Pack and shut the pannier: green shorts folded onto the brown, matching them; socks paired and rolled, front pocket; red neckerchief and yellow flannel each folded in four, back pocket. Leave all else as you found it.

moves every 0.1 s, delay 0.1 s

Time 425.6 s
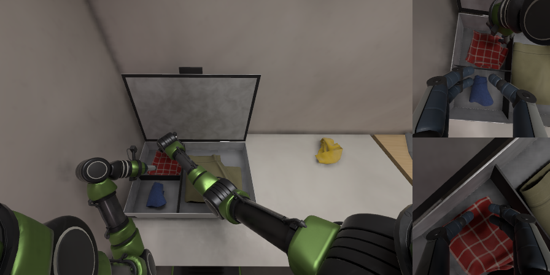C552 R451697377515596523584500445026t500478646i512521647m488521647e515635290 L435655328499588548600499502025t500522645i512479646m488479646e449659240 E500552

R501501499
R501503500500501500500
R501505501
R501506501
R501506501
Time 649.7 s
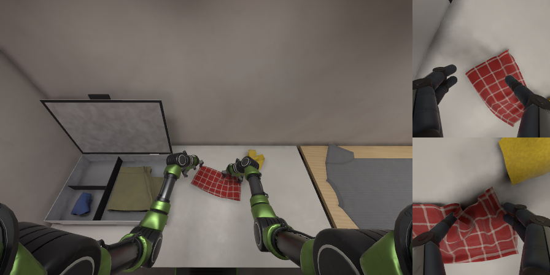C552 R542740354501600500595499470082t500448646i512547647m488547646e557656266 L481719357500599511586494550086t500552645i512448647m488449647e450658258 E500552

R500478499
R500474497502500501500t500494500i500510500m500510500
R499472493504500500500t500491500i500513500m500513500
R498472487505500500500
R497473483506500500500t500496500
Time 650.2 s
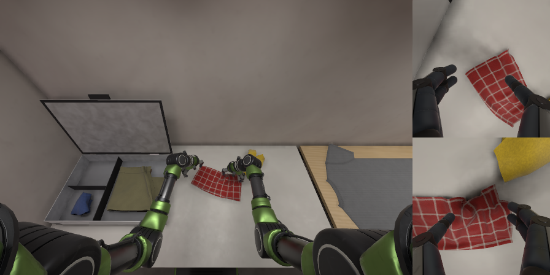C552 R542730352500600503596501470101t500440645i512558647m488558647e557657260 L481719357500599511586494550086t500552645i512448647m488449647e450658257 E500552

R497476480505500500500
R497479480505500500500
R497484482
R498488486503500500500
R499493491
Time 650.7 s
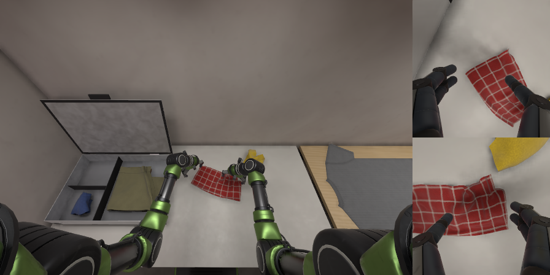C552 R541722346500600510596503471104t500439645i512559647m488560647e557659249 L481719358500599511586494550086t500552645i512448647m488449647e450658258 E500552

hold
hold
hold
R501500501499499500500t500505500i500497500m500496500
R502501503499497500500t500512500i500489500m500488500
R504503506499496500500t500512500m500488500
